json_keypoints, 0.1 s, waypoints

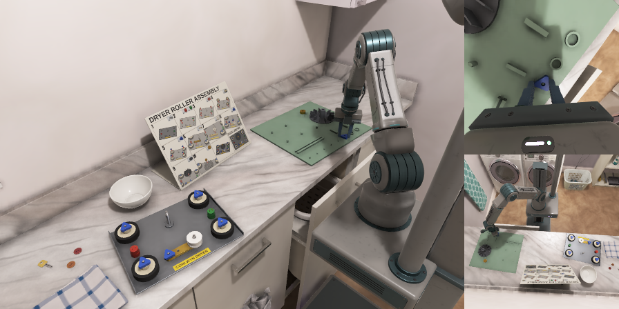R 410 -397 26, -1 0 -100, -87 -50 1, 30. Base. Camera -138 803 821, 60 -55 -59, -70 -72 -4
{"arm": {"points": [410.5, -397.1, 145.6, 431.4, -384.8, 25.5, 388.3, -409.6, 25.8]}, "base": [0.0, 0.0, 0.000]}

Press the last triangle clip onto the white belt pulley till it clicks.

{"arm": {"points": [410.5, -397.0, 145.7, 418.3, -392.0, 25.7, 401.0, -402.1, 25.8]}, "base": [0.9, 0.0, 0.000]}
